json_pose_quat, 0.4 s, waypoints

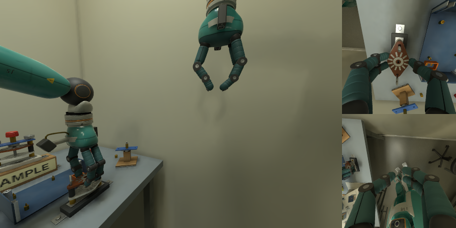R 422 -208 322, 0 0 -100, -55 -83 0, 14, tips 0 -16 146, 12 15 146, -12 15 147. L 560 117 72, 1 0 -100, 63 78 0, 41, tips 0 29 145, 12 -28 146, -12 -29 147. Base. Camera 196 -27 280, 95 -29 -11, -29 -96 0
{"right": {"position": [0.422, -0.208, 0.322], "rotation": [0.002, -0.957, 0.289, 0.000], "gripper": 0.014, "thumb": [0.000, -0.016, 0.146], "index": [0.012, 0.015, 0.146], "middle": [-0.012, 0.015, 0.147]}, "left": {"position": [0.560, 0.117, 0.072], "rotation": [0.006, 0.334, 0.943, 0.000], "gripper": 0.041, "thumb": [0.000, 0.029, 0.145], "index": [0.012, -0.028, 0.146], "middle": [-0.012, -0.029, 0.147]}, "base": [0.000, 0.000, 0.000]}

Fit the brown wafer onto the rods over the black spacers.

{"right": {"index": [0.012, 0.015, 0.147]}, "left": {"gripper": 0.038, "index": [0.012, -0.029, 0.146], "middle": [-0.012, -0.030, 0.147]}}
